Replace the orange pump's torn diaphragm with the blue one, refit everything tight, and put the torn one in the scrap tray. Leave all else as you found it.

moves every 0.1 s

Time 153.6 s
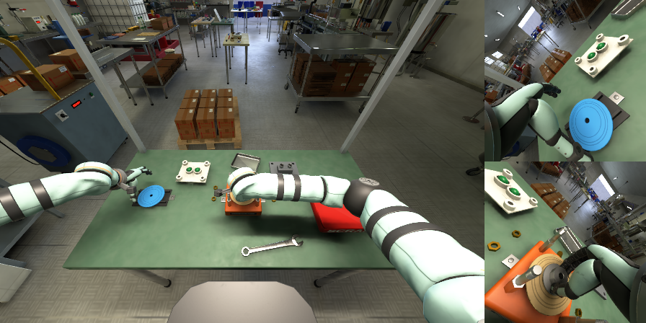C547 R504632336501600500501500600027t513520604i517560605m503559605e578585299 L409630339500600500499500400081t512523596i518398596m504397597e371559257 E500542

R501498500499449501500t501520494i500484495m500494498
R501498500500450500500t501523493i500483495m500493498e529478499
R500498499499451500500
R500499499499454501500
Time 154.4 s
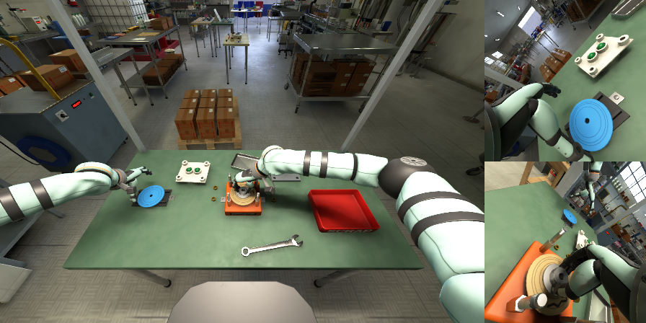C547 R504632336500600500402500519027t512519604i518559605m503558605e589570301 L409630339500600500499500400081t512523596i518398596m504397597e371559257 E500542

R500499496500452500500t503523492i499484495m501494498
R501499497499449500500
R501499497499448500500
R501499497500448500500
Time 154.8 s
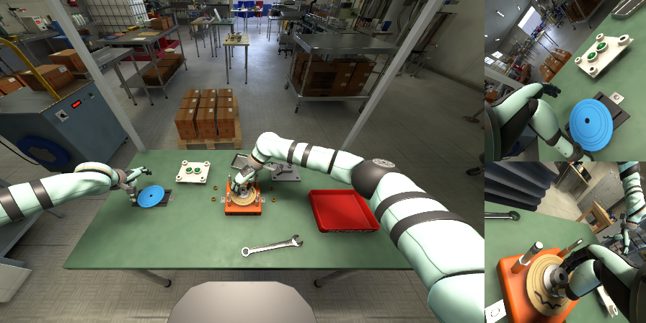C547 R504632336500600499415500447026t511519604i518558605m504558604e575574304 L409630339500600500499500400081t512523596i518398596m504397597e371559256 E500542

R501498497500448500500
R501498498500448500500
R502498498501449499500
R502498498501453499500
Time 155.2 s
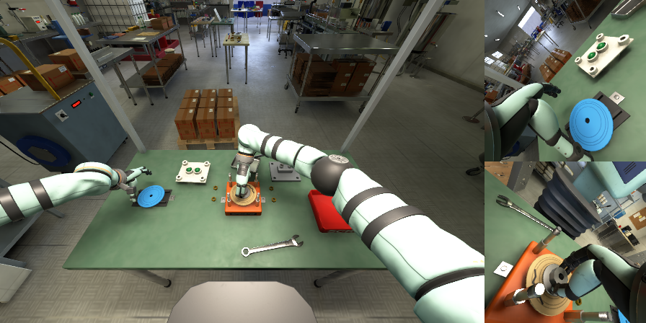C547 R504632336499600499477499403026t512519604i518558605m504558604e551572305 L409630339500600500499500400081t512523596i518398596m504397597e372559256 E500542

R502498498500459498500
R502498498501475498500
hold
Rt502520494i499486496m500496499
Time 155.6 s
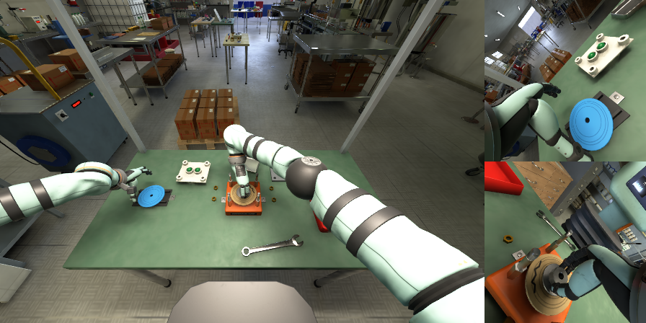C547 R504632336500600499516499401026t513519604i518559605m504558604e539571303 L409630339500600500499500400081t512523596i518398596m504397597e372559257 E500542

Rt501516496i499489497m500497499
Rt501513497i499491498
R502498498500499500500t500505499i500497499m500499499
R502498498500501500500t500499500i501500500m501500500
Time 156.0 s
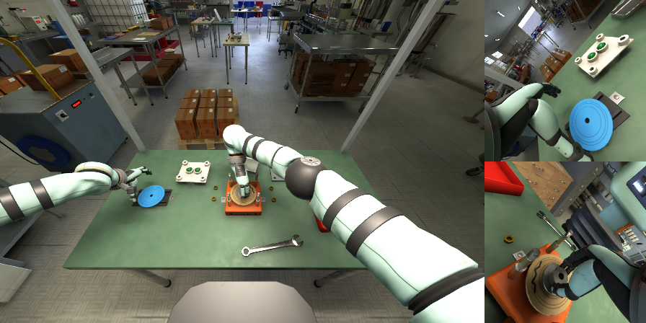C547 R504632336500600499516499401028t513519604i518559605m504559604e538571303 L409630339500600500499500400081t512523596i518398596m504397597e372559257 E500542

R502498498500511500500t500499500i500501500m500501500
R503498497500524500500t500498500i500501500m500502500
R502498497501536500500t500498500i500502500m500502500
R502498498501546500500t500498500i500503500m500503500
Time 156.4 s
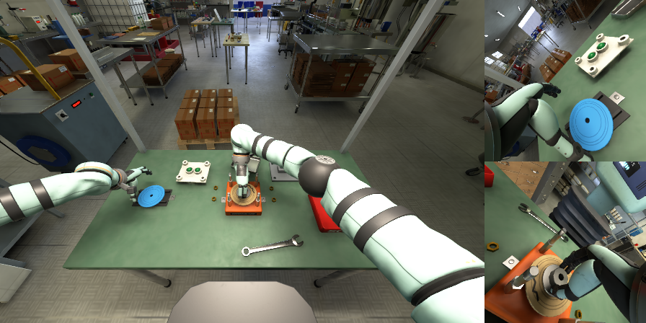C547 R504632336501600500482500402032t513516604i518561605m504561605e550572305 L409630339500600500499500400081t512523596i518398596m504397597e372559257 E500542

R502498498500550501500i500502500m500501500
R501498498500551501500
R500498498500552501500m500501500
R500498498500552501500i499500500
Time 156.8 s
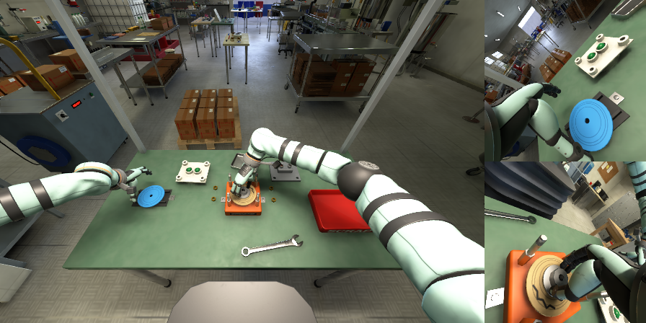C547 R504632336501600500418501442035t513515604i519563605m504562605e574577303 L409630339500600500499500400081t512523596i518398596m504397597e371559257 E500542

R500499498501551501500
R500499498501550501500
R500498499501547502500
R501498500501543502500
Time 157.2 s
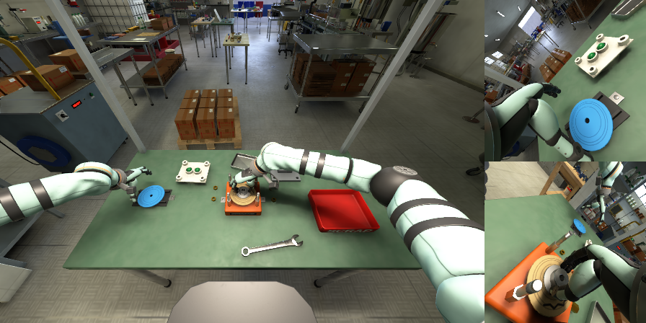C547 R504632336501600500401501515036t513515604i518563605m504563605e589575300 L409630339500600500499500400081t512523596i518398596m504397597e371559257 E500542

R501498501500540501500
R501498501500539501500
R501499500500542501500
R501498499501546500500
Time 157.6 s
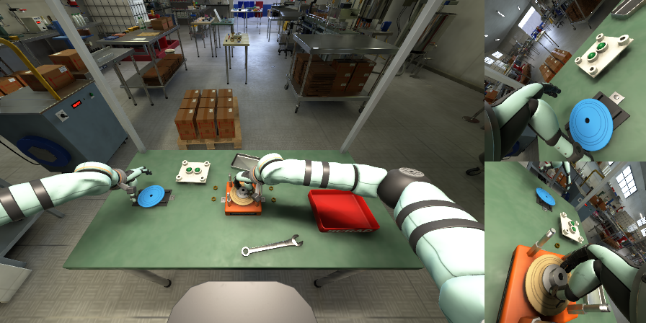C547 R504632336500600499428500569036t513515604i518563605m504563605e591577298 L409630339500600500499500400081t512523596i518398596m504397597e371559257 E500542

R501498499501548500500
R501499499501550500500
R501499499501552500500
R500499498501551499500e457519500
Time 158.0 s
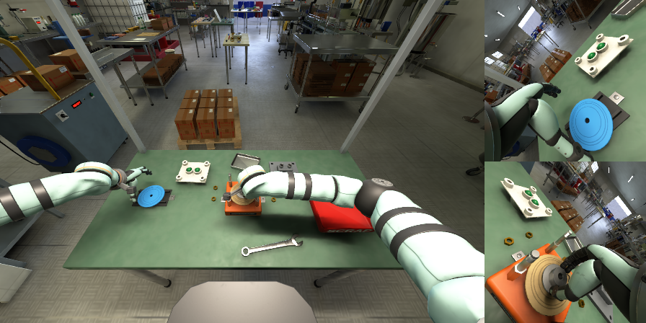C547 R504632336499600500496500600036t513515604i518563605m504563605e579586298 L409630339500600500499500400081t512523596i518398596m504397597e371559257 E500542

R500500498501547499500
R501500499501540499500
R501500499500524499500
R501499498
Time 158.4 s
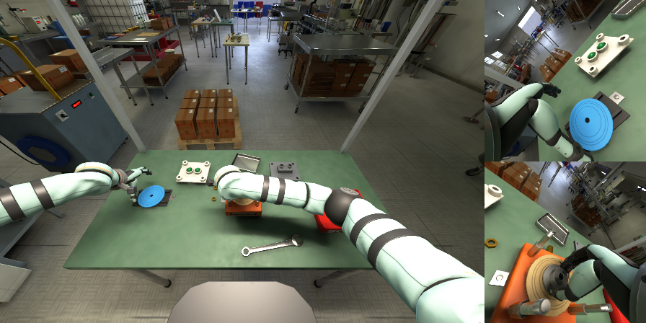C547 R504632337499600501550500586036t513515604i518563605m504563605e565593297 L409630339500600500499500400081t512523596i518398596m504397597e372559257 E500542

hold
hold
hold
hold
Rt500505500i500495500m499496500
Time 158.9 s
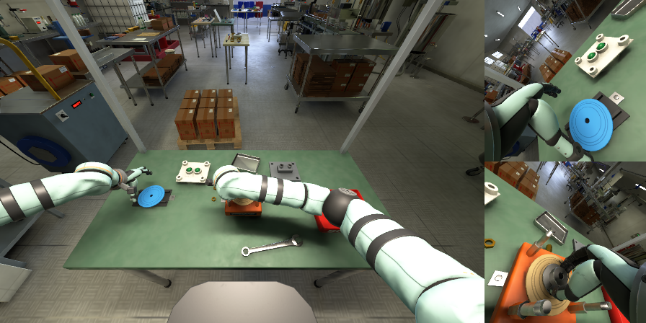C547 R504632336500600500551500586036t513515604i518563605m504563605e565593297 L409630339500600500499500400081t512523596i518398596m504397597e372559257 E500542

hold
Ri500495500
R501498499500498500500t500501500i500500499m500496500
R501498498500489500500t500504499i500496499m500499500
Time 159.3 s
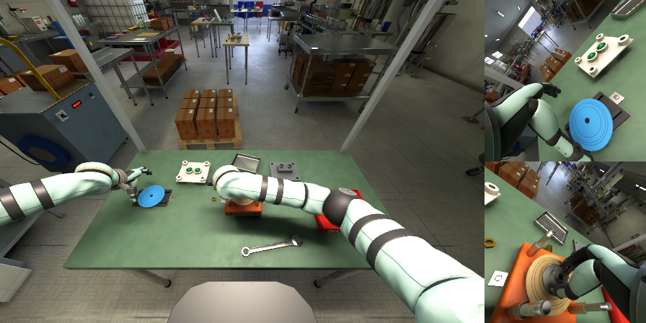C547 R504632336500600500550500587030t513518604i518561606m503560605e565593297 L409630339500600500499500400081t512523596i518398596m504397597e372559257 E500542

R501498498500477500500t501513497i500490498m501497499
R501498499499465500500t501517495i500487497m501496498
R501498499499455500500t500516496e539480505
R501498500500450501500t501517496i499486497m500495499
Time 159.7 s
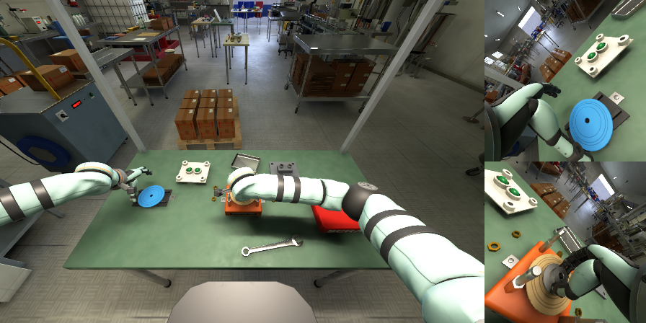C547 R504632336501600500501500600027t513520604i518560605m504559605e578587298 L409630339500600500499500400081t512523596i518398596m504397597e371559257 E500542

R501498500499450501500t501519495i499485496m500494498
R501498500499450500500t502522493i499484495m500493498
R500499500499451500500t501523493i499483495
R500499499499454501500
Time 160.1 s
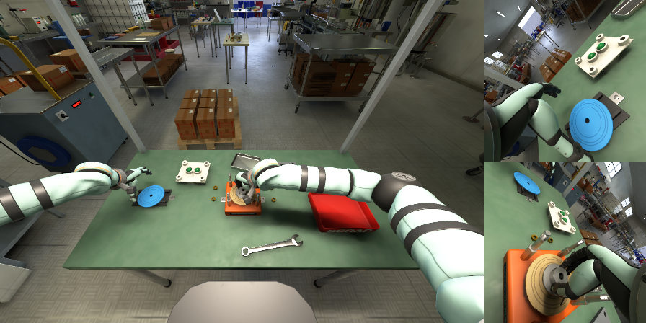C547 R504632337501600500432500573026t513520604i517559605m503558604e590578298 L409630339500600500499500400081t512523596i518398596m504397597e371559257 E500542

R500499498499457501500
R500499498499459501500
R500498497499459500500
R500499497500456500500
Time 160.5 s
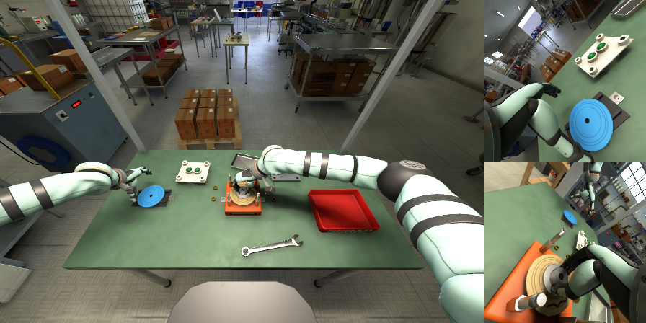C547 R504632336500600500402500518026t512520604i517559605m503558604e590572300 L409630339500600500499500400081t512523596i518398596m504397597e371559257 E500542

R500499497500453500500
R500499497500450500500
R501499497499448500500
R501499498499448500500
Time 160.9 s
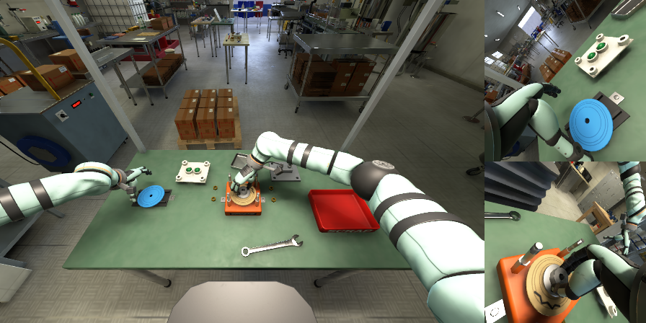C547 R504632336500600499416500446026t512519604i517559605m503558604e575575304 L409630339500600500499500400081t512523596i518398596m504397597e371559256 E500542

R501499498500449500500
R501498498500449500500
R501498498500449499500
R501499498501453499500
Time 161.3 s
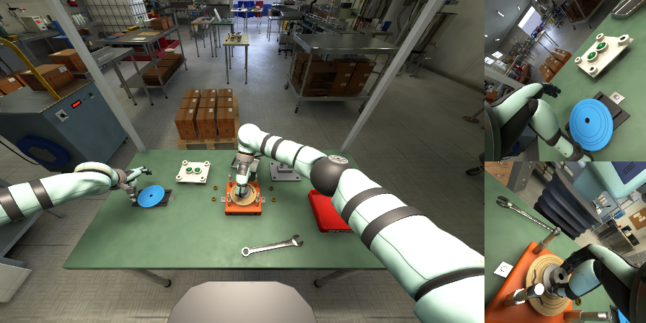C547 R504632336499600499477499403026t513519604i517559605m503558604e550572305 L409630339500600500499500400081t512523596i518398596m504397597e371559256 E500542

R502499498501459499500
R502498498501475499500
hold
hold
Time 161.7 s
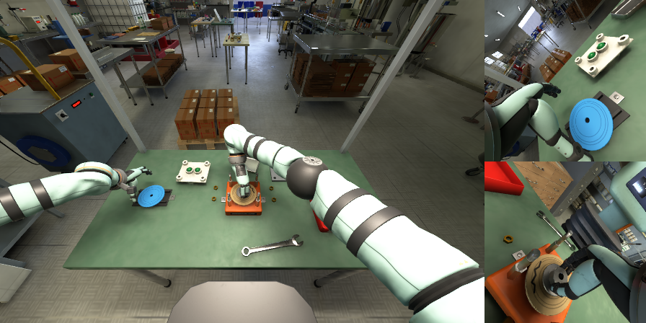C547 R504632336499600499516499401026t513519604i517559605m503558604e539571303 L409630339500600500499500400081t512523596i518398596m504397597e372559257 E500542

Rt501521493i500486496m500496498
R502499498500500499500t501524492i500484495m500495498
Rt500512497i500492498m500497499
Rt500499500i500499500m501500500
